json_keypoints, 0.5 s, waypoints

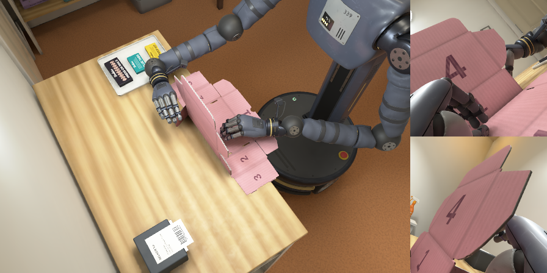R 641 -82 854, 9 86 -50, 23 47 85, 96, tips 13 -15 122, 21 106 124, 4 106 125, -13 107 122, -28 105 102. L 515 16 799, 67 -39 -63, -55 31 -78, 2, tips 15 -39 122, 21 -56 126, 4 -56 125, -12 -57 122, -28 -58 109. Base. Camera 883 506 1891, -24 -41 -88, -85 52 -1
{"right": {"points": [629.6, -185.4, 914.0, 627.1, -109.2, 804.8, 654.2, -54.8, 903.6], "thumb": [12.6, -14.6, 122.0], "index": [21.3, 105.5, 124.1], "middle": [3.8, 106.3, 125.3], "ring": [-12.6, 106.8, 122.0], "little": [-27.8, 104.7, 102.0]}, "left": {"points": [434.3, 62.1, 875.0, 509.1, 19.0, 790.9, 521.0, 12.1, 807.9], "thumb": [15.4, -39.5, 122.4], "index": [20.8, -56.3, 125.6], "middle": [4.2, -56.4, 125.3], "ring": [-12.4, -57.2, 121.8], "little": [-28.0, -58.4, 109.3]}, "base": [0.0, 0.0, 0.000]}

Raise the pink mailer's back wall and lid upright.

{"right": {"points": [643.3, -244.8, 931.1, 626.3, -185.3, 817.9, 660.0, -126.2, 883.3], "thumb": [15.3, 3.8, 124.2], "index": [21.2, 88.5, 125.1], "middle": [3.9, 91.2, 125.3], "ring": [-12.5, 92.3, 122.1], "little": [-27.7, 96.0, 106.9]}, "left": {"points": [434.9, 62.6, 864.5, 499.3, 25.3, 766.6, 529.1, 8.4, 807.1], "thumb": [16.7, -8.9, 126.9], "index": [20.7, -56.0, 125.0], "middle": [4.2, -55.7, 125.3], "ring": [-12.4, -57.9, 121.8]}}
